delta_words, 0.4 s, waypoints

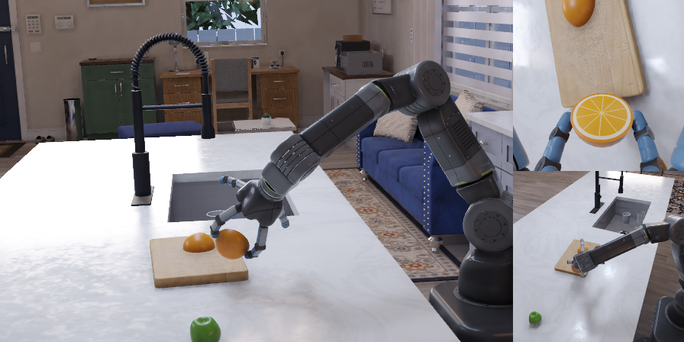R -55 465 1613, -47 70 54, 32 71 -64, 150, tips 0 -116 126, 115 0 128, 8 54 148, -51 0 148. Camera 576, -1 21 98, 100 4 0

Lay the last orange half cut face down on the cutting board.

R left 46 down 18 away 29 tipnear 25 cw 14 tipright 1 close 11t500499499i500500500m492489500r514508498
